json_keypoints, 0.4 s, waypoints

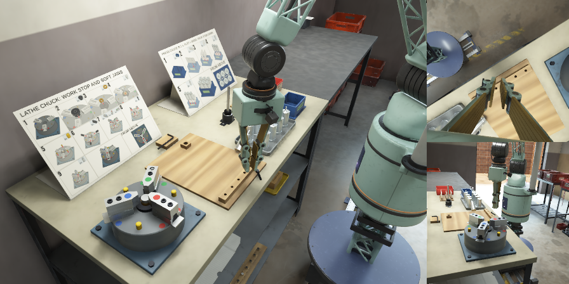R 406 463 98, 1 1 -100, 64 77 2, 13. Base. Camera 94 1133 701, 45 -67 -58, -83 -56 1
{"arm": {"points": [405.0, 460.9, 218.2, 395.9, 449.8, 97.9, 417.1, 475.6, 98.5]}, "base": [0.0, 0.0, 0.000]}

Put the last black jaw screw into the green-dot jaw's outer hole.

{"arm": {"points": [374.3, 421.8, 180.1, 364.4, 408.4, 60.1, 384.0, 435.4, 60.1]}, "base": [0.0, -0.1, 0.000]}
